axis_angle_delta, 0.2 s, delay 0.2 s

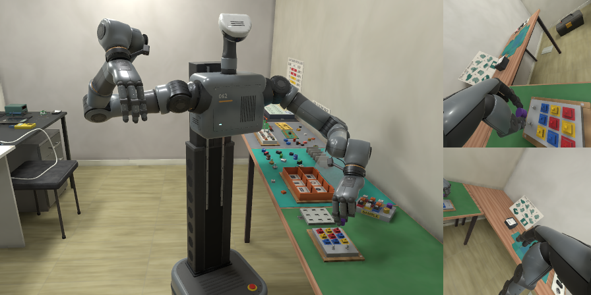R 353 -459 434, 0 0 -100, 100 0 0, 96, tips 17 -13 122, 29 106 123, 6 107 125, -18 107 121. L 633 87 107, 19 2 -98, -41 91 -6, 6, tips 17 -30 123, 25 -61 125, 6 -44 68, -13 -41 60. Base. Camera 1218 -657 644, -83 45 -34, 47 88 2

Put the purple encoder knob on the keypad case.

right position: 0.0 0.0 0.0
left position: 2.6 0.5 -2.9; gripper: 0.0; thumb: 0.1 -0.4 -0.1; index: 0.0 0.4 -0.1; middle: 0.0 0.0 0.0; ring: 0.0 0.0 0.0
